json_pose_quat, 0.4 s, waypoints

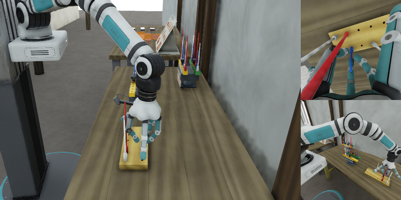R 468 -543 83, -9 2 -100, 98 18 -8, 19, tips 0 -18 146, 113 -37 129, 10 14 147, -10 14 146, -111 -36 131. Base. Camera 361 -1269 561, 16 89 -42, 98 -17 2
{"arm": {"position": [0.468, -0.543, 0.083], "rotation": [0.039, -0.639, -0.768, 0.023], "gripper": 0.019, "thumb": [0.000, -0.018, 0.146], "index": [0.113, -0.037, 0.129], "middle": [0.010, 0.014, 0.147], "ring": [-0.010, 0.014, 0.146], "little": [-0.111, -0.036, 0.131]}, "base": [0.000, 0.000, 0.000]}

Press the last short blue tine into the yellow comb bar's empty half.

{"arm": {"position": [0.468, -0.543, 0.071], "rotation": [0.040, -0.639, -0.768, 0.022], "middle": [0.010, 0.014, 0.146], "ring": [-0.010, 0.015, 0.146], "little": [-0.114, -0.037, 0.128]}}
